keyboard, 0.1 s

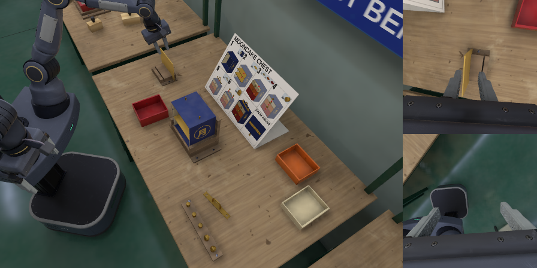R -426 680 355, 0 100 0, -17 0 -99, 110. L -168 814 1032, 18 98 10, -85 21 -49, 30. Base. Camera 1023, 0 82 57, 100 0 0

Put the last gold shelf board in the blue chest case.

L> f13 w18 k2 j3
